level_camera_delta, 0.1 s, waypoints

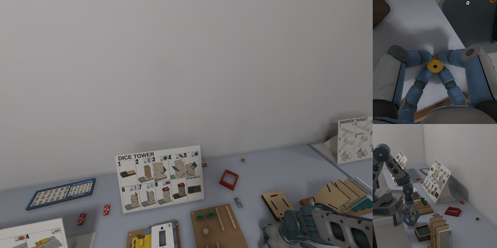R 357 761 173, 0 100 0, -95 0 -32, 24, tips 0 -21 158, 22 0 157, 0 22 157, -21 0 158. Base. Camera 777, 0 58 81, 100 0 0

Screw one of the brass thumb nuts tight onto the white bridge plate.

R500499499500499500484t500507496i488500495m500488495r512500494 B500500501
